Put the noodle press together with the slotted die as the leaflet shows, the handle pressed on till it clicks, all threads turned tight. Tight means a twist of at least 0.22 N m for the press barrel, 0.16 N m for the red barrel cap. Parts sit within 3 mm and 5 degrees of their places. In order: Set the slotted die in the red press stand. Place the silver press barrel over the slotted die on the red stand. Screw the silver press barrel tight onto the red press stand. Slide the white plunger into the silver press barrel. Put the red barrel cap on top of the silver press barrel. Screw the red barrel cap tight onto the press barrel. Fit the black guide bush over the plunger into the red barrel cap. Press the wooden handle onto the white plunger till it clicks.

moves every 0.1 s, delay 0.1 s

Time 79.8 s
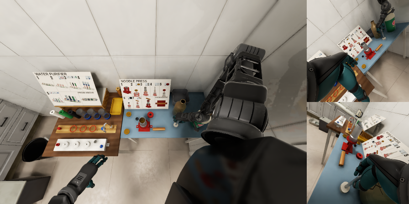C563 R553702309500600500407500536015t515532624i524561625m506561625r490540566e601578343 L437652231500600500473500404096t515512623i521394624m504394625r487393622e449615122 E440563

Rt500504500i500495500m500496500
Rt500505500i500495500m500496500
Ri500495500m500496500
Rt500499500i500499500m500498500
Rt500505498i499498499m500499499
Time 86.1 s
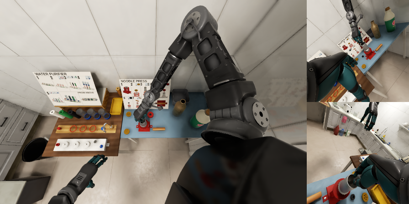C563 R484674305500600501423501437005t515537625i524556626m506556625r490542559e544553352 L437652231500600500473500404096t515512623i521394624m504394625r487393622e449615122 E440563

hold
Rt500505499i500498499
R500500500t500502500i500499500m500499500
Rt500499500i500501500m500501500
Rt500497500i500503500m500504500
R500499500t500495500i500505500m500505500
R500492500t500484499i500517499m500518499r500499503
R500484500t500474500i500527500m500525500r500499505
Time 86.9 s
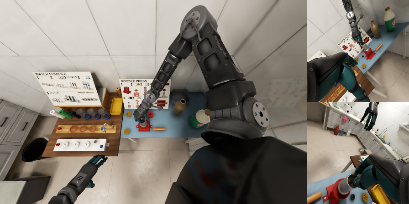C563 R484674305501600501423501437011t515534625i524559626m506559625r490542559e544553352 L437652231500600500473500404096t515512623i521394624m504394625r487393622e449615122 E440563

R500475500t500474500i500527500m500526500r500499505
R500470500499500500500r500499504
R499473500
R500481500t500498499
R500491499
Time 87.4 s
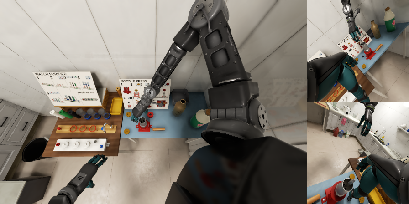C563 R484662305500600500422500437070t515505625i524589626m507589625r490540565e548543350 L437652231500600500473500404096t515512623i521394624m504394625r487393622e449615122 E440563

R500497500
hold
R500500500
hold
R499500503501501501500
R499499511501504502500
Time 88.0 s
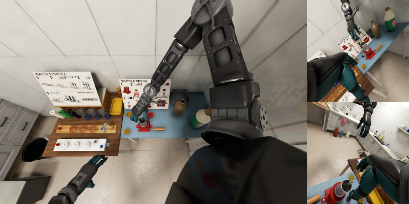C563 R484660305500600500422500437070t515504624i524589626m507589625r490540566e549541349 L437652231500600500473500404096t515512623i521394624m504394625r487393622e449615122 E440563

R499497521502507503500
R499495532503511505500
R500494542504515507500
R504496549504518508500e541507503
R508498552505520508500e545513502
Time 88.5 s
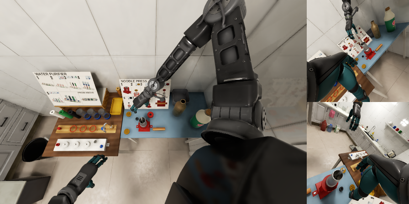C563 R483657321492600506412495453070t515504624i524590626m507589625r490540566e559541350 L437652231500600500473500404096t515512623i521394624m504394625r487393622e449615122 E440563

R512501551505522507500e547518500
R517506548504522505500e546523498
R520513540502522504500e545531496
R521520529500521502500e541537495
R520526516498519500500e533542494
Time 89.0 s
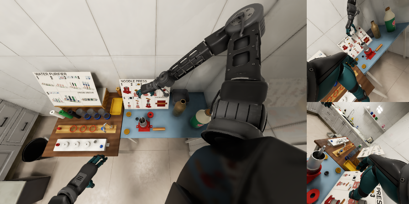C563 R490661345485598516401487490070t515504624i524590626m506589625r490540566e583552350 L437652231500600500473500404096t515512623i521394624m504394625r487393622e449615122 E440563

R517530504497516498500e526543493
R512533492495512496500e518545494
R507533481493508495500e513543493
R502530475492505495500e505540494
R499525473493502496500
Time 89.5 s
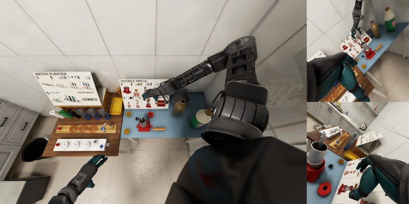C563 R498677343494599509401493514070t515504624i524590626m507589625r490540566e596574347 L437652231500600500473500404096t515512623i521394624m504394625r487393622e449615122 E440563

R496519475494500496500
R497515478495499497500
R497509485497499498500
R499504492
hold
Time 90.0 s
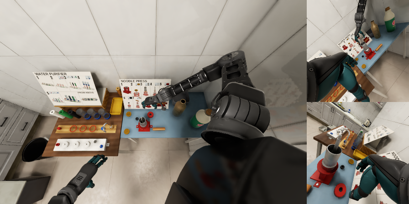C563 R497685332500600500401500515070t515504624i524590626m507589625r490540566e596589344 L437652231500600500473500404096t515512623i521394624m504394625r487393622e448615122 E440563

hold
hold
R500501500499493500500
R500502500499486500500
R499503501500482500500
R500503500500480500500
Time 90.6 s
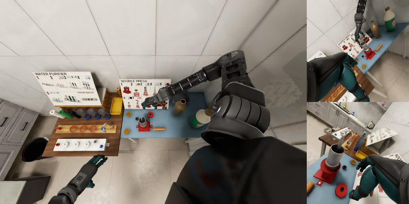C563 R497686331500600500400500505070t515504624i524590626m506589625r490540566e595588345 L437652231500600500473500404096t515512623i521394624m504394625r487393622e449615122 E440563

R500503500500479500500
R500503501500479500500
R500504500500479500500
R500505499500479500500e492505502
R500505499500478500500
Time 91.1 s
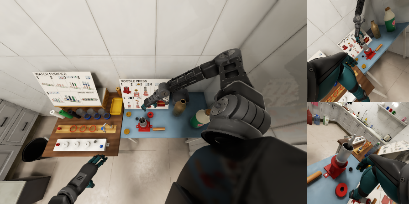C563 R497688332500600500405501469070t515504624i524590626m507589625r490540566e592588346 L437652231500600500473500404096t515512623i521394624m504394625r487393622e449615122 E440563

R499507499499473501500
R499509499499465501500
R499512499500461501500
R499515500500460500500
R500518500500460500500
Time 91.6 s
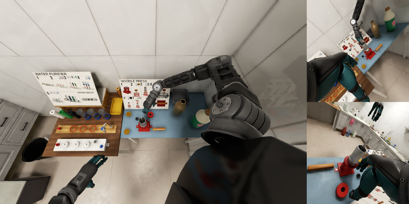C563 R496692332500600500435500424070t515504624i524590626m506589625r490540566e585597346 L437652231500600500473500404096t515512623i521394624m504394625r487393622e449615122 E440563

R500519500500460500500
R500521500500460500500e463523495
R500523500501460500500e461520494
R500524501501462500500e462518492
R500524500501465500500
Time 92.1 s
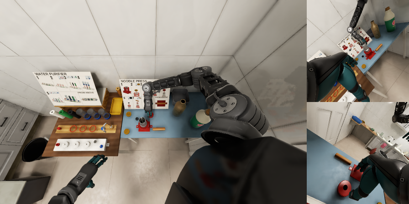C563 R496703332499600499503499400070t515504624i524590626m506589625r490540566e567611343 L437652231500600500473500404096t515512623i521394624m504394625r487393622e448615122 E440563

R500521500501473500500
R500517500501482499500
R501511501501490499500
hold
hold
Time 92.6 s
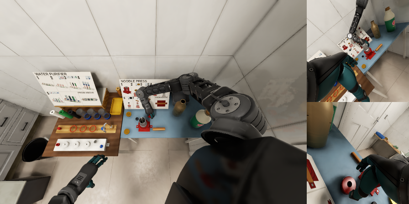C563 R496713331500600500544499410070t515504624i524590626m506589625r490540566e554617339 L437652230500600500473500404096t515512623i521394624m504394625r487393622e449615122 E440563

R500500500
hold
R500507501
R501515502
R500523501
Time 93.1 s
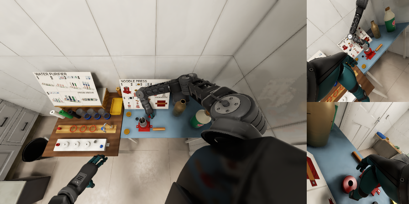C563 R497715332500600500545500411070t515504624i524590626m506589625r490540566e554618338 L437652231500600500473500404096t515512623i521394624m504394625r487393622e449615122 E440563

R500526501
R500523501
R501517501
R500509500
R500503500
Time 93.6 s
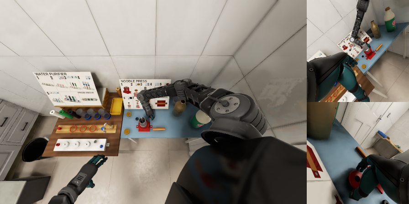C563 R497726333500600500545500411070t515504624i524590626m506589625r490540566e548623333 L437652231500600500473500404096t515512623i521394624m504394625r487393622e449615122 E440563

hold
hold
Rt500505500i500497500m500496500
Rt500506500i500496500m500495500
Rt500506500i500496500m500495500
Rt500505500i500496500m500495500
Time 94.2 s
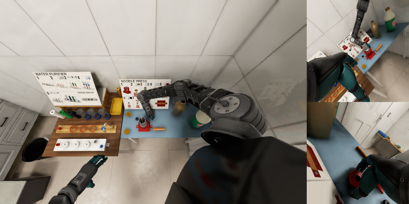C563 R497726333500600500545500411062t515509624i524586626m506586625r490540566e547623332 L437652231500600500473500404096t515512623i521394624m504394625r487393622e449615122 E440563

Rt500505500i500496500m500495500
Ri500495500m500495500
Rt500499500i500495500m500499500
Ri500495500
Rt500501500i500499500m500499500
Rt501512499i499497499m500495499r500500499
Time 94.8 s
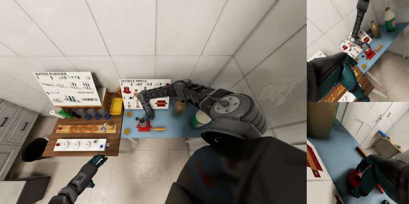C563 R497726333500600500545500411055t515511624i524580626m506581625r490540566e547623333 L437652231500600500473500404096t515512623i521394624m504394625r487393622e449615122 E440563

Rt501521498i499493499m500491498r500500497
Rt502523497i499490499m500489498
Rt501521497r500500497
R500491500500499500500t501522496i499488498m499487497r500500497
R500479500500497500500
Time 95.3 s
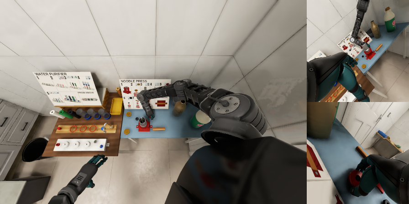C563 R497726333500600500545500411052t515514624i524580625m507581625r490540563e547623333 L437652231500600500473500404096t515512623i521394624m504394625r487393622e449615122 E440563

R500462501500493500500r500500497
R500447501500489500500e516475522
R499438500500486500500t501523496i499490499m500489498r500501497
R499434499499483500500
R497434494499480500500
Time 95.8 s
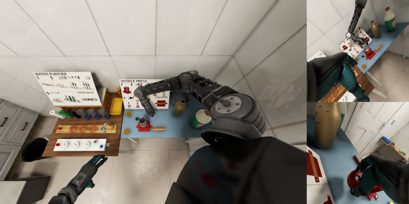C563 R497704333500600501558501418051t515514624i524579625m506580625r490541558e555613341 L437652231500600500473500404096t515512623i521394624m504394625r487393622e449615122 E440563

R494435488500476499500i499489499r500501499
R489438479500471499500
R485441472499467499500e475481507
R482447464499463499500m500488497r500501499e462474507
R479453459500460499500e452469504
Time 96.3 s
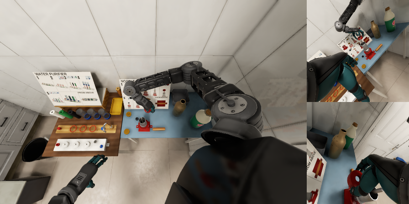C563 R493671324500600500589500454051t515514624i524579625m506580625r490542557e552603347 L437652230500600500473500404096t515512623i521394624m504394625r487393622e449615122 E440563

R480466458500462499500e449469499
R482480463500466499500e451471494
R489499476500478499500e465480493
R495514490e482488496
R500515499e493496498
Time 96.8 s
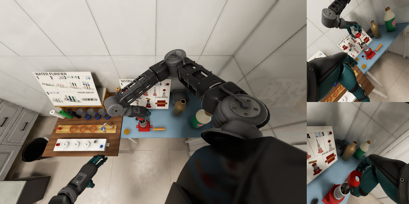C563 R484657305500600500599500513051t515514624i524579625m506580625r490543556e529588346 L437652230500600500473500404096t515512623i521394624m504394625r487393622e449615122 E440563

Re499498500
hold
hold
R499501500499500502500
R498503501e501495502
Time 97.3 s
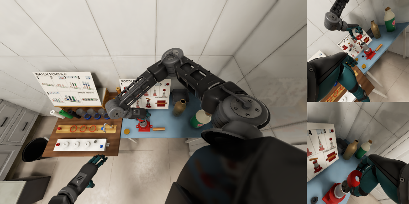C563 R484660305501600500599499514051t515514624i524579625m506580625r490543556e527587345 L437652231500600500473500404096t515512623i521394624m504394625r487393622e449615122 E440563

R499506501e496493500
R499507500500500501500t500522496e496496499
R500508499e498499499
R501509500
R500512501
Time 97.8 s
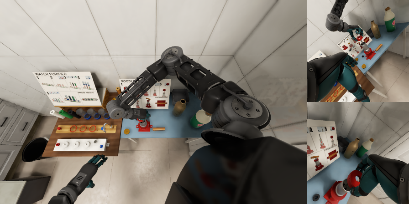C563 R483663305498600499599502514051t514514624i524579625m506580625r490543556e526585346 L437652231500600500473500404096t515512623i521394624m504394625r487393622e449615122 E440563

R500515500
R500520500
R500524500
R500521500
R500515499
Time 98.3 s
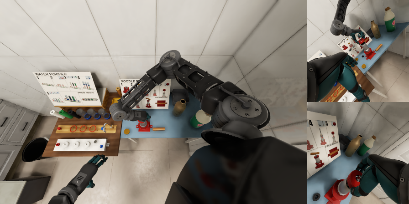C563 R483673305498600499599502514051t514514624i524579625m506580625r490543556e525589344 L437652231500600500473500404096t515512623i521394624m504394625r487393622e449615122 E440563

R499509500
R500506500
R500505500
R500506500
hold
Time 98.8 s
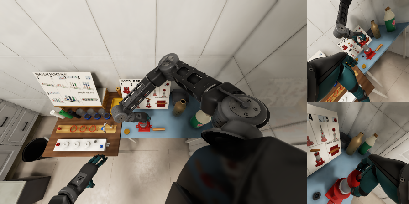C563 R483678305498600499599502514051t514514624i524579625m506580625r490543556e524592343 L437652231500600500473500404096t515512623i521394624m504394625r487393622e449615122 E440563

hold
hold
R500501500500512500500
R500501500500526500500
R500501499500541500500e516503507
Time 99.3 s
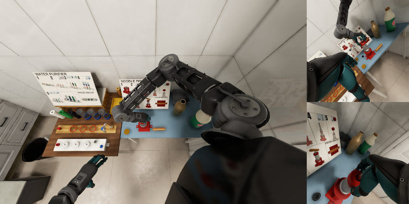C563 R483679305498600499600502508051t514514624i524579626m506580625r490543556e525593343 L437652231500600500473500404096t515512623i521394624m504394625r487393622e449615122 E440563

R500501499500551500500
R500501499500555500500m500489498
R500501499500556500500e537501512
R500501499500557500500t502521497
R500501499500557500500
